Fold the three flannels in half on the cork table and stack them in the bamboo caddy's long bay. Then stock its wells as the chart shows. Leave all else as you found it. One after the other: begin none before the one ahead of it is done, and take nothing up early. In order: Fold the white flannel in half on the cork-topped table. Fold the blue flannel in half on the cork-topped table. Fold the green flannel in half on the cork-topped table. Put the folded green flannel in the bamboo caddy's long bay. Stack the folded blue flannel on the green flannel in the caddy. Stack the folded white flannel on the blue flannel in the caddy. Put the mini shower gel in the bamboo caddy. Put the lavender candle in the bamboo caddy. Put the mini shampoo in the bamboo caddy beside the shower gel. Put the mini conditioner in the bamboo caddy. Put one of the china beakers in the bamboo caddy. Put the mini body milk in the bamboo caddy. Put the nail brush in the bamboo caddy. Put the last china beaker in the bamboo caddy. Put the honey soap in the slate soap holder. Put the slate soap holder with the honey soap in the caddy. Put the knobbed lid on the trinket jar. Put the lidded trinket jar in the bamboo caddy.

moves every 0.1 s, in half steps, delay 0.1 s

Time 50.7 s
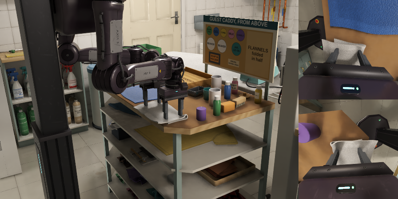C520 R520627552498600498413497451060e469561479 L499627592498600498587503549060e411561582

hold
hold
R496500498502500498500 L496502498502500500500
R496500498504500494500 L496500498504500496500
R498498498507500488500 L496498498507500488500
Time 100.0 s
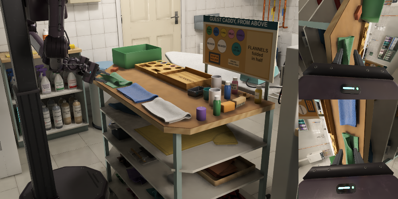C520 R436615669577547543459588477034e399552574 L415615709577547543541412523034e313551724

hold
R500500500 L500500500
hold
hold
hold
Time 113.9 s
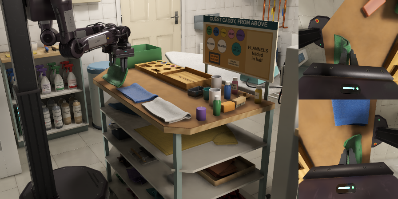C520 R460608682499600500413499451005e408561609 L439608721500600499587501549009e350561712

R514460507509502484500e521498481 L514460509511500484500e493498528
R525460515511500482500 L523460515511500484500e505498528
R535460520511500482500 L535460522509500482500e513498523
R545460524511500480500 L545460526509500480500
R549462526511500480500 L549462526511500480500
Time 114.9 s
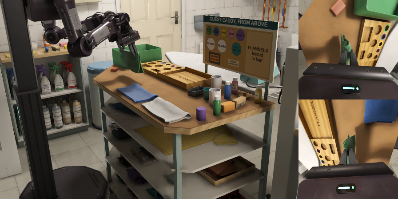C520 R477590691528595516417532454005e418560608 L456590731528595515583468546009e354560722

L500496500
hold
hold
hold
hold
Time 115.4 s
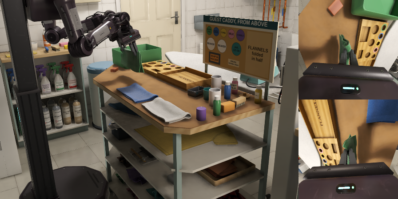C520 R478589692529594517418534454005e419560608 L457589731530594516582466546009e354560722

R498498500 L496500500
hold
L496498498
hold
hold
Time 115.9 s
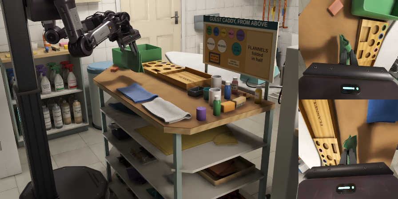C520 R478589692529594516418534454005e419560608 L457589731530594516582466546009e354560722

hold
hold
hold
hold
hold
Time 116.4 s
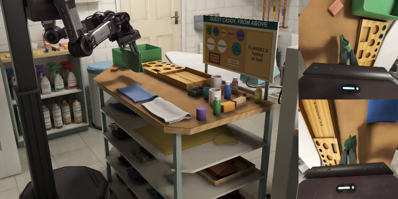C520 R478589692529594516418534454005e419560608 L457589731530594516582466546009e354560722

hold
hold
hold
hold
B500498500
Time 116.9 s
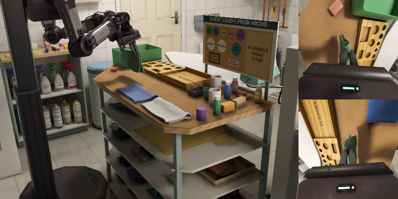C520 R478589692529594517418534454005e419560608 L457589731530594516582466546009e354560722

B500492500
B501481500
B501469501
B501459501
B501451501
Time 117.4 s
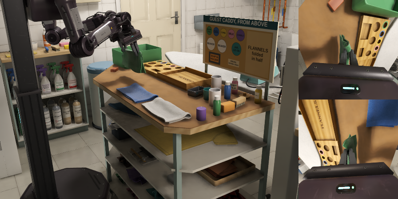C520 R481589687530594516418534454005e423560602 L460589726530594515582466546009e358560716

B501446501
B501443502
B501443502
B502445502
B502449502
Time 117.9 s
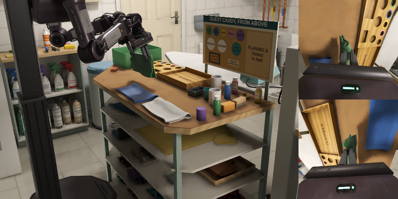C520 R496589661529594517418534454005e438560576 L475589699530594516582466547009e372560690

B501455501
B501464501
B501475501
B500487500
L494500508
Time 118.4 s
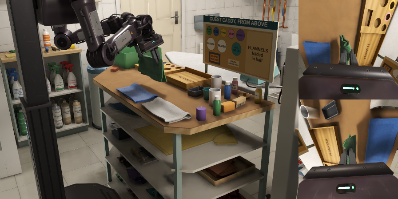C520 R509589640529594517418534453005e451560556 L487589679529594517582466547009e383560669

hold
hold
hold
hold
hold
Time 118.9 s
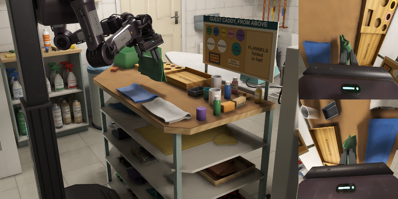C520 R508589642529594517418534453005e450560557 L486589680530594516582466547009e384560670

hold
hold
hold
hold
hold
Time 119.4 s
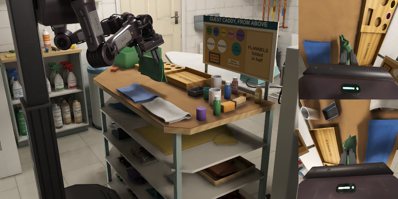C520 R508589641529594517418534453005e450560556 L487589680530594516582466547009e384560670

hold
hold
hold
hold
hold
R506498502 L506498502
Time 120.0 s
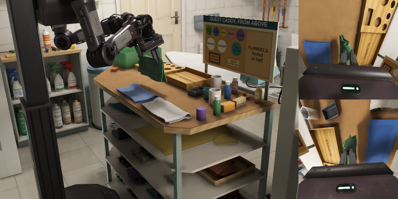C520 R508589641529594517418534453005e450560556 L487589680530594516582466547009e384560670

R516498507502500496500 L516498507502500498500
R531498515504500494500 L531498515504500494500
R547496524504500492500 L547496522504500492500
R559494529504502490500 L559496529504502492500
R567496533504502490500 L567496533506502490500
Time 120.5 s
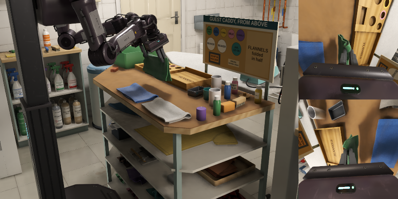C520 R519589646534592519420539455005e452559563 L497589685534592519580461545008e392559669

R569496533506500490500 L567496533507500488500
R567494533507500488500 L567494533507500488500
R567494533507500488500 L567494533506500490500
R567494533507500488500 L567494533506500490500
R567496531507502488500 L567496533504502490500
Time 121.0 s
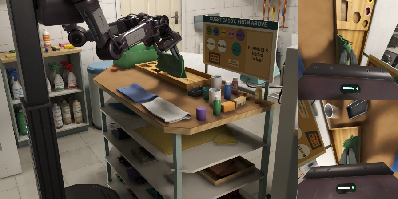C520 R538588656542588524424548457005e458556575 L517588694542587524576452543008e405555669

R565496531506502490500e524478545 L563498533504502490500
R559500531506500490500e522476545 L559500531506500490500
R553504530504500490500e524476539 L555504528506500490500
R551506526504500490500 L551506528504500490500e546474498
R549506526506500490490 L549508528504500490500
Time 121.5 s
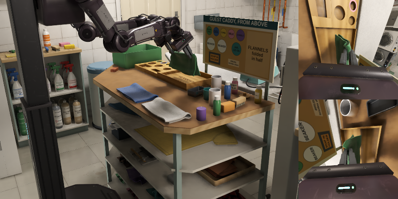C520 R553589664549583527427556460005e463551583 L532589702549583527573444540008e415550670

R549508526506500490500 L547508528506500490500
R549508526504500490500 L547508528506500490500
R545508524504500492500 L543508526504500492500
R537510520504500494500 L537510522502500494500
R525514513502500494500 L525514515502500496500
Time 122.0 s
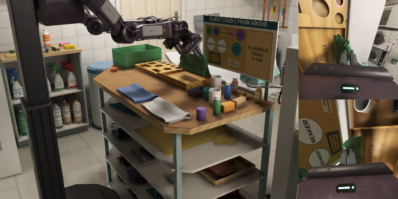C520 R567592671555578530432563462005e471543591 L546592710555578530568437537008e426542671

R516516509502500496500 L514516509
R506516502 L504516502502500498500
R498514498 L496514498
R490514494 L490514496
R486512491 L484514493
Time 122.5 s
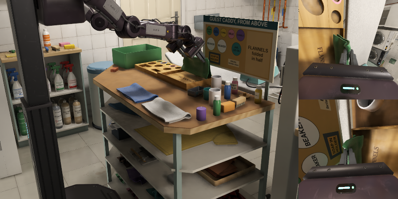C520 R570598673556577531433564463005e474538594 L549598711556577531567436537008e431537672

R484510489 L480510493
R481510487 L480508491
R481510487 L480510489
R481510487 L478510489
R480510489 L480510489
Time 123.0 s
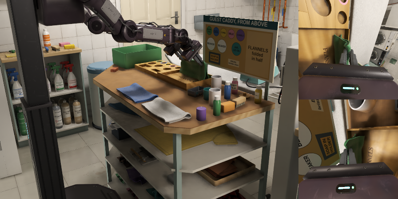C520 R566602671556577531433564463005e470543591 L545601709556576531567436537008e426542671

R480510489 L480510489
R480512489 L480510491
R482512489 L480514491
R482514489500500498500 L482516491
R482516489 L480518489500500498500
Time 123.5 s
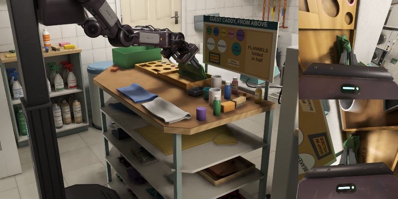C520 R562605668556576531433565463005e467547588 L540606707556577531567436537008e422546670

R482520489502500498500 L482518491
R484518489 L482520491
R482520489500500498500 L482520491502498498500
R482520489500500496500 L480520489
R482520489 L482518489
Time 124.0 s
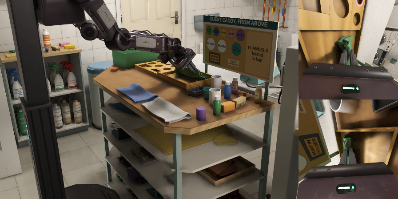C520 R558611666557576532434566463005e464549586 L536611705557575532566434537008e419549668

R484520491502500498500e490504504 L482520491500500498500
R484520491 L484518491
R482518491 L482518491
R484516491 L482518491e498502490
R484518489502500498500 L484518493502500498500
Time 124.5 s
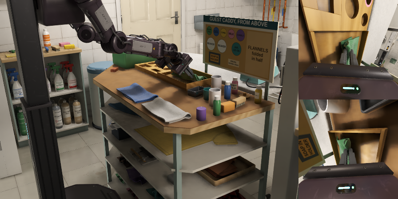C520 R553617664558575532435566464005e460552584 L532617702558575532565434537008e414552666

R486516489 L486518491
R488516491 L486516491
R488514493 L488512493
R488512493 L488512495
R492506496 L490510496
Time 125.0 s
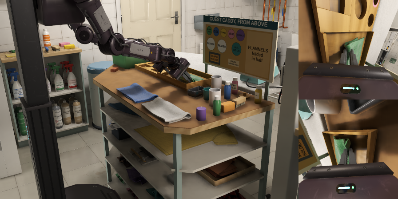C520 R550622662559574533435567464005e458553582 L529622701559574533565433536008e412553665

R494504496 L492506496
hold
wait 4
R496496500
hold
hold
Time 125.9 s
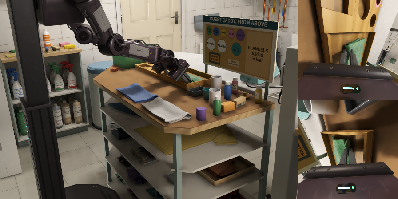C520 R550623662559574533435567464005e457554582 L529623700559574533564432536009e412553665

R498498498
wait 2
R500494500 L498494500
R504490502 L502490502
R510480504 L508482506
R514474507 L514474509
R520466511500500498500 L520468511
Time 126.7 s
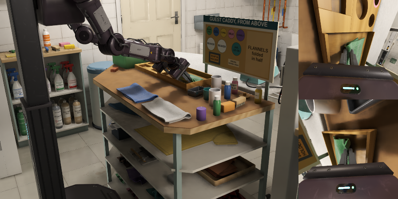C520 R551621662558574533435567464005e458553582 L530621701559574533565433536008e413553665

R522464511 L522464511
R522464511 L522462511500500498500
R522464511 L522462511
R521464513502500498500 L523462513502500498500
R521464513502500496500 L521464513
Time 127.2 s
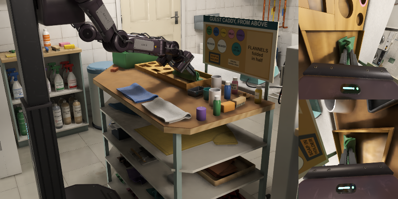C520 R558611666559574533436568464005e463550586 L537611705559574533564432536008e418549668

R523466513 L523466513502500498500
R523466513 L523466515
R525466513502500498500 L525468515500500498500
R525468513502500496500 L525468515500500496500
R525470513 L525468515
